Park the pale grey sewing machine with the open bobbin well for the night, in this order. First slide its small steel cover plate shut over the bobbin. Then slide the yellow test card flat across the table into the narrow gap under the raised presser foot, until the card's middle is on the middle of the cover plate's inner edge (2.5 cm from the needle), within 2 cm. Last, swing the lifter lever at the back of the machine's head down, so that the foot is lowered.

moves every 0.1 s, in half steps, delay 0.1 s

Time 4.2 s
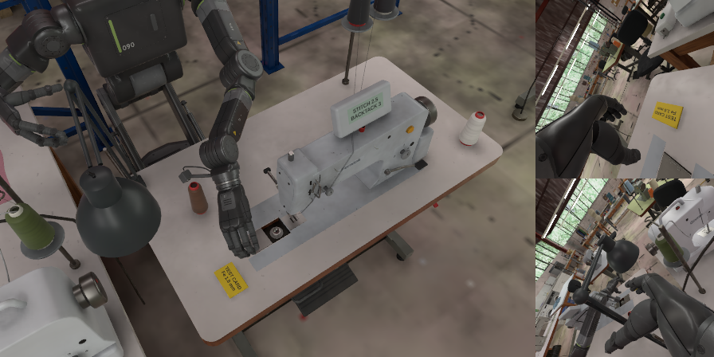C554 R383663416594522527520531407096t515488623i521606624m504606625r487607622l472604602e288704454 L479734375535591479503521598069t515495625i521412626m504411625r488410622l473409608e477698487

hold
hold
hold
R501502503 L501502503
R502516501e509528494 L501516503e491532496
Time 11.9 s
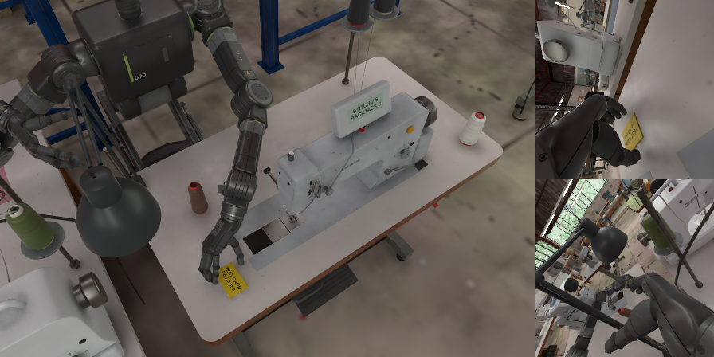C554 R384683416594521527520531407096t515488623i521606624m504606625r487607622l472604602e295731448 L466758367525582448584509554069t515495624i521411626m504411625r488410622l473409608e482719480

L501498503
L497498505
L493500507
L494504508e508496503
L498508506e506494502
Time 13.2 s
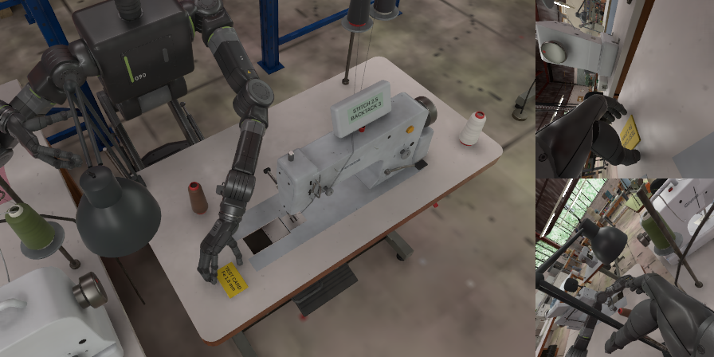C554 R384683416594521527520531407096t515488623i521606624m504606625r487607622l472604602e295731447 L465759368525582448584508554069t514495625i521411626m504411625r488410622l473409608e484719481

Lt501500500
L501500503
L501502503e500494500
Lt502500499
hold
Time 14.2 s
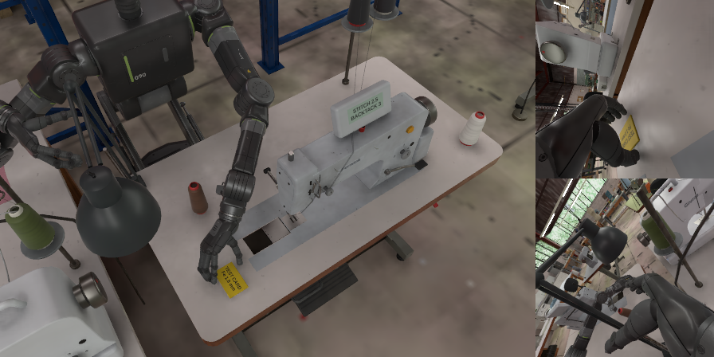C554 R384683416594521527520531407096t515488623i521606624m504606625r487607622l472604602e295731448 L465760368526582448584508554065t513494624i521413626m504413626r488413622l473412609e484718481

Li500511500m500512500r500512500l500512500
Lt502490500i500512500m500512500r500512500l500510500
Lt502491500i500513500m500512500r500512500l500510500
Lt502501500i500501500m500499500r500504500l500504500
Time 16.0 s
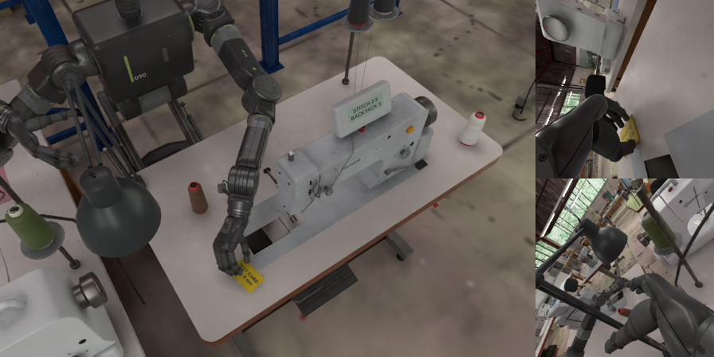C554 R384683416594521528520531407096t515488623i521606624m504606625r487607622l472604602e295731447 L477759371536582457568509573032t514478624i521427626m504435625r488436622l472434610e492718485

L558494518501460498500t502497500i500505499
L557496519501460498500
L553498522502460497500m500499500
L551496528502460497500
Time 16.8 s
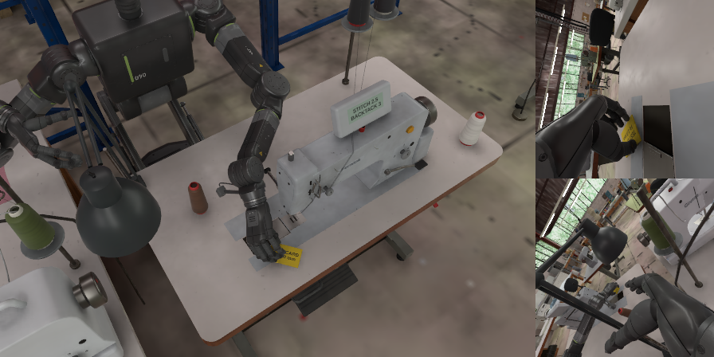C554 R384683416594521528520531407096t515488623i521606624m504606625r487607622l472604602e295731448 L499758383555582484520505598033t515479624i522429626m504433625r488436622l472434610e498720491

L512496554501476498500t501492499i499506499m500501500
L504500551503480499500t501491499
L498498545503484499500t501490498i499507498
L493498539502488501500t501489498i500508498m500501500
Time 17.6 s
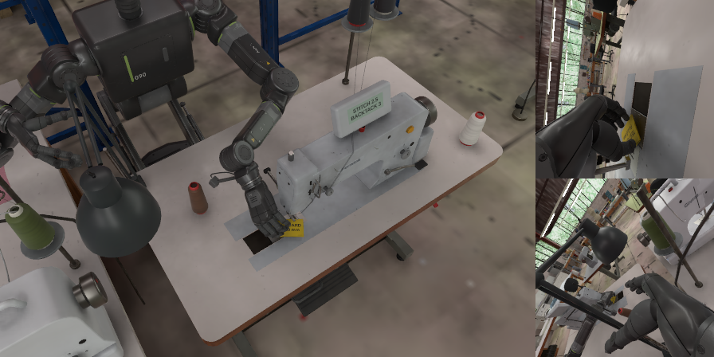C554 R384683416594521528520531407096t515488623i521606624m504606625r487607622l472604602e295731448 L499758400558582498497504600032t514478624i521428626m504434625r488436622l472434610e503723498

L498504511491498499500
hold
hold
hold
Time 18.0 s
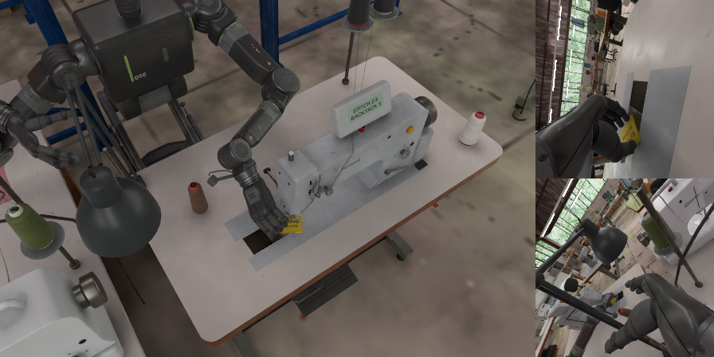C554 R384683416594521527520531407096t515488623i521606624m504606625r487607622l472604602e295731448 L498759402558581496496508600033t514479624i521428626m504433625r488436622l472434610e504725499

hold
Li500504499
Lt501498500i500501500m500497501r500496500l500496500
Lt501503500i500496500m500491501r500489500l500489500
Lt501506501i500493500m500489501r500489500l500487500
Li500493500m500491500r500489500l500489499
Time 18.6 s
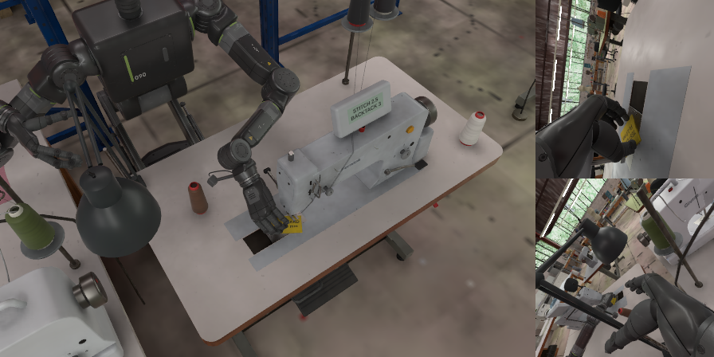C554 R384683416594521527520531407096t515488623i521606624m504606625r487607622l472604602e295731448 L498759402558581496496508600041t515481624i521425626m504425626r488427622l472424610e504725499

Lt500504500r500493500
Ll500497500
hold
L498494503
L487478508497502501500
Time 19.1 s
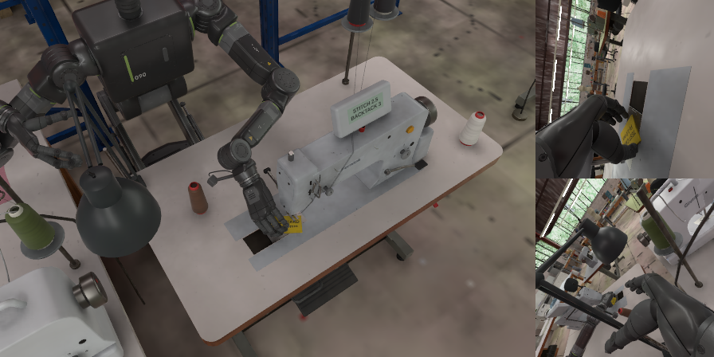C554 R384683416594521527520531407096t515488623i521606624m504606625r487607622l472604602e295731448 L498759402558581496496508600049t515485624i521421626m504420625r488420622l472418609e503725499

L473458515496506502500
L453448533494514505500
L437444554493518507500e529492529
L437444571492520509500e535492541
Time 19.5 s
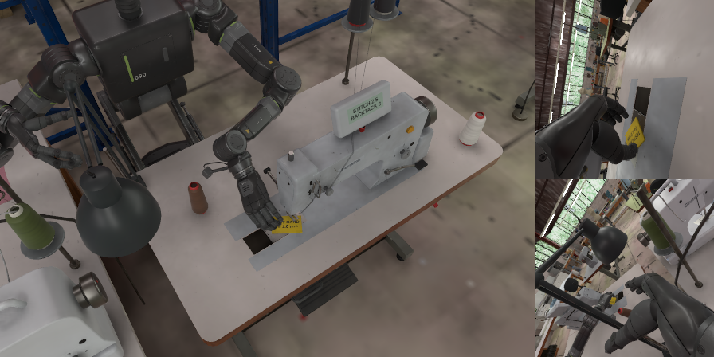C554 R384683416594521528520531407096t515488623i521606624m504606625r487607622l472604602e295731448 L491751406556582489502512599049t515485624i521421626m504420625r488420622l472418609e507724503

L450440580490520510500
L477434584490518510500
L504430583490512510500
L533426576492506509500
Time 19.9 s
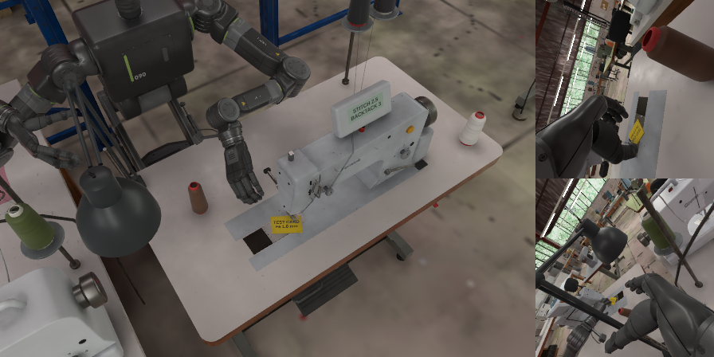C554 R384683416594521528520531407096t515488623i521606624m504606625r487607622l472604602e295731448 L483739420548584476514519597049t515485624i521421626m504420625r488420622l472418609e515722514

L552432569492502509500
L563454557491500506500
L560482543
L538512526496498502500
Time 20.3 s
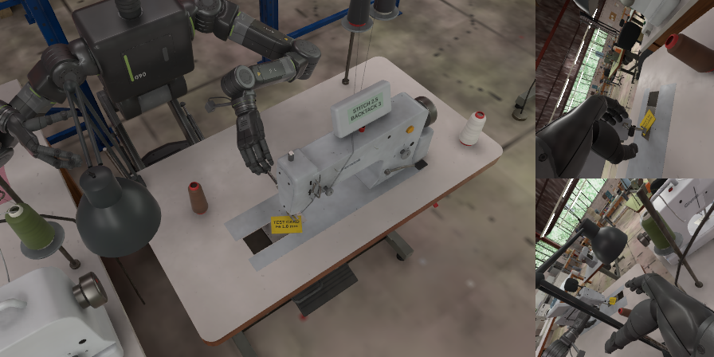C554 R384683416594521528520531407096t515488623i521606624m504606625r487607622l472604602e295731448 L493728433544585470515526595049t515485624i521421626m504420625r488420622l472418609e523718530

L514528515e506506531
L500538507
L499538504
L500542500
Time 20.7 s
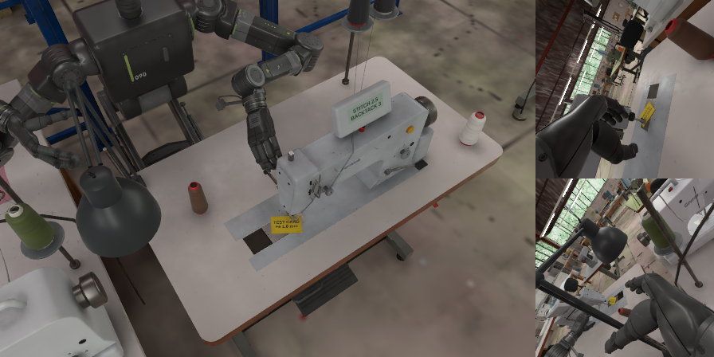C554 R384683416594521527520531407096t515488623i521606624m504606625r487607622l472604602e295731448 L496734435543585469514527595050t515485624i521420626m504420625r488420622l472418609e523720535

L504540498
L505534493
L505530493
L503518495
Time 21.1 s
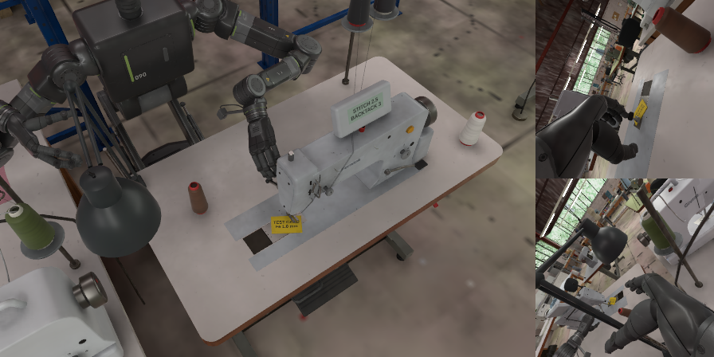C554 R384683416594521527520531407096t515488623i521606624m504606625r487607622l472604602e295731448 L496742434544585470514527595050t515485624i521420626m504420625r488420622l472418609e522724536

L503506499
hold
hold
L493486514
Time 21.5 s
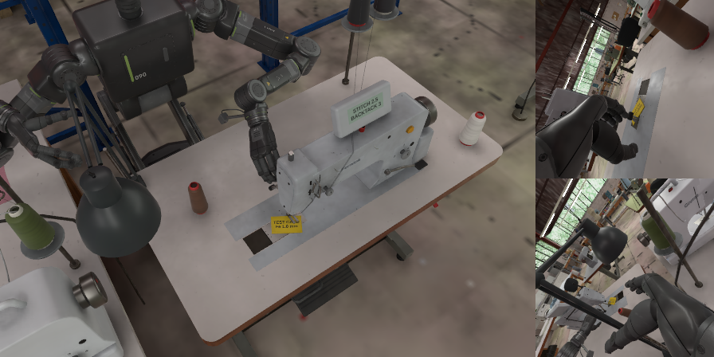C554 R384683416594521527520531407096t515488623i521606624m504606625r487607622l472604602e295731448 L497744434543585470514527595050t515485624i521420626m504420625r488420622l472418609e522724536

L484474528
L475458544502500501500
L470448552
L467442555
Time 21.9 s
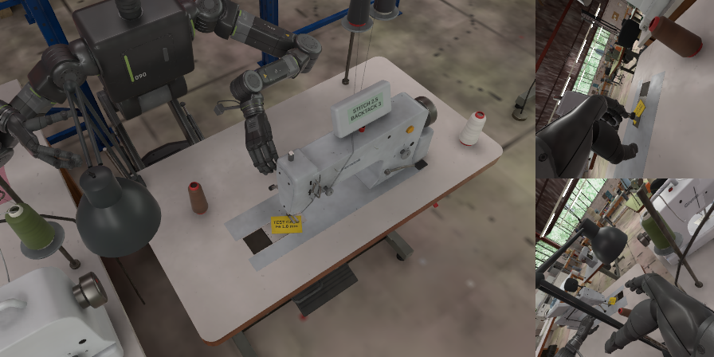C554 R384683416594521528520531407096t515488623i521606624m504606625r487607622l472604602e295731448 L492736441543585470514527595050t515485624i521421626m504420625r488420622l472418609e523722538

L468444551
L476456539
L484468528e508478496
L493484514e504484498
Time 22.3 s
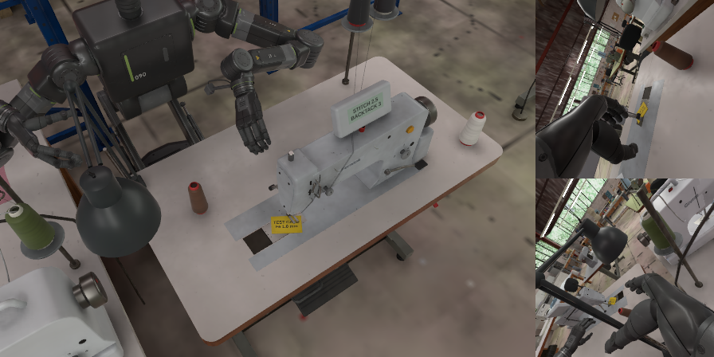C554 R384683416594521527520531407096t515488623i521606624m504606625r487607622l472604602e295731448 L487728449543585470514527595050t515485624i521421626m504420625r488420622l472418609e525718537

Le501494498
hold
hold
hold
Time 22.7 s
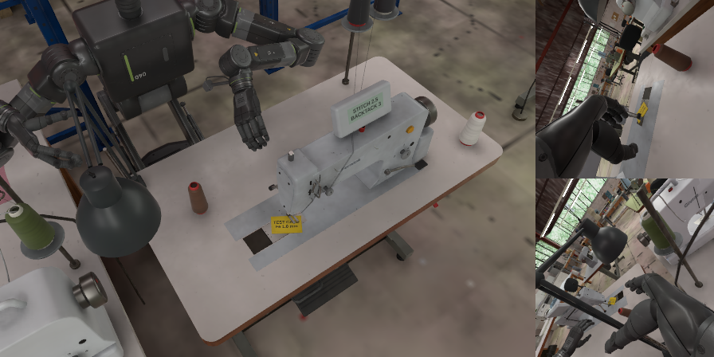C554 R384683416594521527520531407096t515488623i521606624m504606625r487607622l472604602e295731448 L487727449543585470514526596050t515485624i521421626m504420625r488420622l472418609e525717537

hold
L500498500
hold
hold
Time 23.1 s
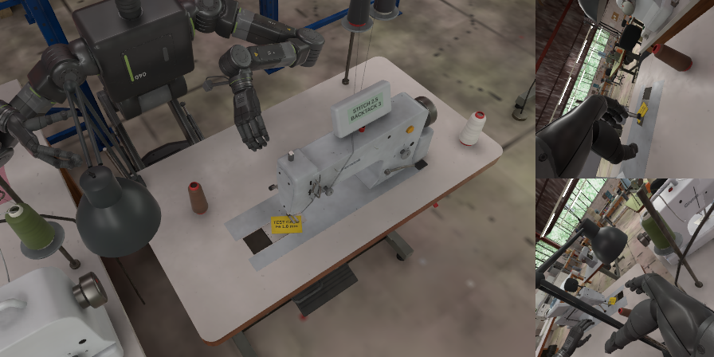C554 R384683416594521527520531407096t515488623i521606624m504606625r487607622l472604602e295731448 L486727449543585470514526596050t515485624i521421626m504420625r488420622l472418609e525717537

hold
hold
hold
hold
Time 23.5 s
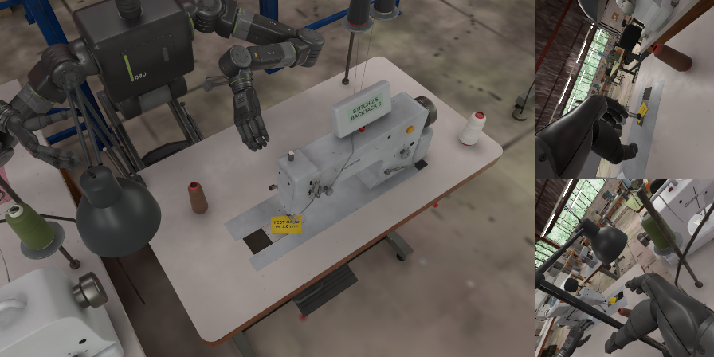C554 R384683416594521527520531407096t515488623i521606624m504606625r487607622l472604602e295731448 L486727449543585470514526596050t515485624i521421626m504420625r488420622l472418609e525717537

done
